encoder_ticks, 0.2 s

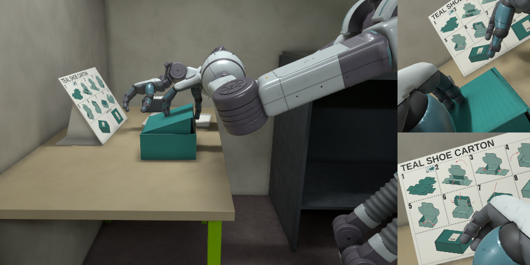R joints 74 27 -26 68 61 -50 32, 991 -195 905, 15 71 -69, 98 -18 4, 64, tips 21 15 154, 30 99 155, 6 99 155. L joints 92 15 -75 101 21 -101 85, 756 -106 914, 13 3 -99, -96 -24 -13, 97, tips 21 -1 153, 29 -116 154, 5 -119 154. Torso joints 434. Base. Camera 441 1115 1217, 19 -94 -29, -98 -20 1
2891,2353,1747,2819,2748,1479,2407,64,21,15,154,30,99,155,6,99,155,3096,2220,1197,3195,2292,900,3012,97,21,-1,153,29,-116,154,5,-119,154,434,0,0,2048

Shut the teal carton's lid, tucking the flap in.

2820,2384,1800,2879,2841,1533,2314,46,21,25,154,30,88,155,6,93,155,3088,2216,1219,3181,2337,901,2995,104,21,4,153,30,-121,154,6,-121,155,434,0,0,2048
